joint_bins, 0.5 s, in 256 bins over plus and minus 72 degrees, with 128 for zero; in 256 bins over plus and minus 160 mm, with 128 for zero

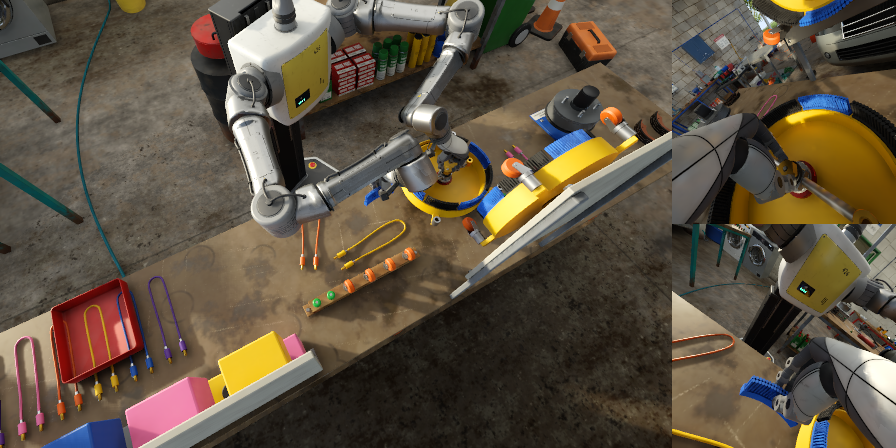R joints 75 54 -55 105 130 -99 -82, 519 -158 171, 0 0 -100, -90 43 0, 5, tips 17 38 134, 26 59 135, 6 59 135, -11 47 60. L joints 91 42 -92 115 60 -92 127, 646 82 112, 0 0 -100, -84 -54 0, 8, tips 16 -35 134, 16 -70 135, 7 -47 76, -11 -44 68. Torso joints 682. Base. Camera 738 -670 1024, -26 36 -90, 80 60 0

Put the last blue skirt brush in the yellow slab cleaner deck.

128 128 128 128 128 128 128 0 128 128 129 128 128 128 128 128 128 128 128 128 125 136 127 133 117 145 104 0 128 128 129 129 129 127 128 128 124 128 127 124 128 128 128 128
